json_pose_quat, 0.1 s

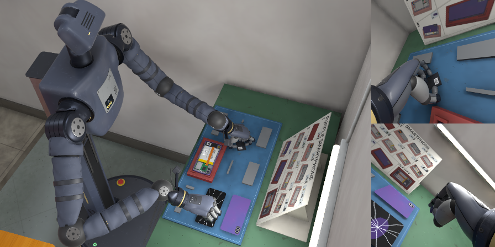R 569 -254 150, 43 -2 -90, 90 8 43, 0, tips 21 44 80, 18 47 124, 6 43 74, -10 40 66, -23 39 60. L 592 163 4, 0 -1 -100, -90 -45 0, 20, tips 17 -23 106, 17 -71 107, 7 -43 66, -10 -40 59, -21 -40 53. Camera 719 -955 1548, -20 60 -78, 96 26 -5
{"right": {"position": [0.569, -0.254, 0.150], "rotation": [0.171, 0.663, 0.715, 0.143], "gripper": 0.000, "thumb": [0.021, 0.044, 0.080], "index": [0.018, 0.047, 0.124], "middle": [0.006, 0.043, 0.074], "ring": [-0.010, 0.040, 0.066], "little": [-0.023, 0.039, 0.060]}, "left": {"position": [0.592, 0.163, 0.004], "rotation": [0.002, 0.850, -0.527, 0.003], "gripper": 0.020, "thumb": [0.017, -0.023, 0.106], "index": [0.017, -0.071, 0.107], "middle": [0.007, -0.043, 0.066], "ring": [-0.010, -0.040, 0.059], "little": [-0.021, -0.040, 0.053]}}

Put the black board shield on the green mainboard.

{"right": {"position": [0.570, -0.254, 0.149], "thumb": [0.021, 0.045, 0.081], "index": [0.017, 0.048, 0.124], "ring": [-0.010, 0.040, 0.067], "little": [-0.022, 0.039, 0.061]}, "left": {"position": [0.592, 0.163, 0.007], "rotation": [0.003, 0.850, -0.527, 0.002], "gripper": 0.005, "thumb": [0.017, -0.028, 0.105], "index": [0.018, -0.065, 0.106], "middle": [0.007, -0.043, 0.065], "ring": [-0.010, -0.041, 0.057]}}
